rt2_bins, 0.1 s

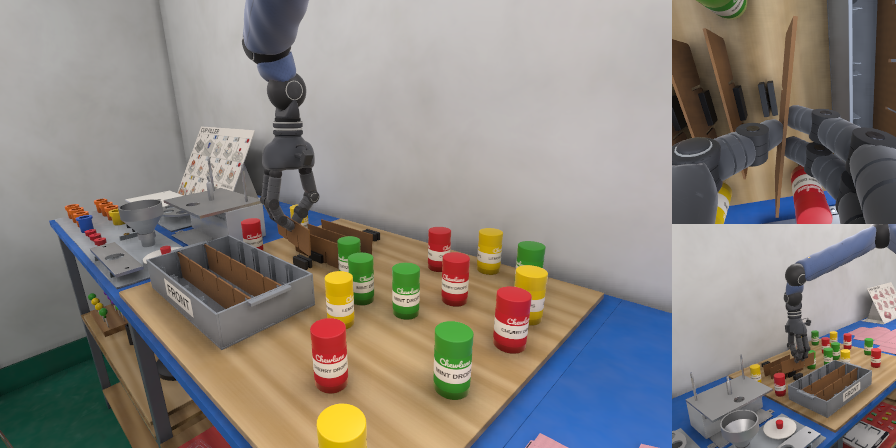R 717 128 125, -6 0 -100, -100 2 6, 0, tips 0 -11 176, 15 10 177, -15 9 178. Base. Camera 373 -635 388, 49 81 -32, 85 -53 -5

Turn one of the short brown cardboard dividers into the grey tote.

0 121 130 132 128 128 113 254 128 128 128 128 128 128 128 128 128 128 128 128
